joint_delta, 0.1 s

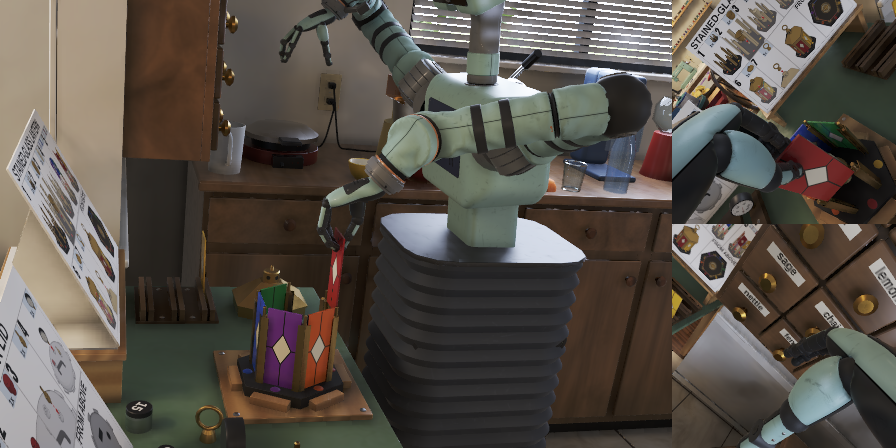R joints 129 96 -75 133 -110 106 -147, 346 -226 448, 0 0 -100, 100 0 0, 81, tips 13 -10 103, 18 89 104, 3 90 105. L joints 58 118 -62 125 103 -42 37, 409 404 246, 0 -3 -100, -99 12 0, 0, tips 13 -34 104, 18 -46 104, 4 -44 104. Torso joints 265. Base. Camera 745 1551 649, -26 -92 -30, -96 24 11

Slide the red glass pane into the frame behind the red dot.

Rt500500500i500500500 L491493494502475514510500t499491497i499504498m499504498 B500500500
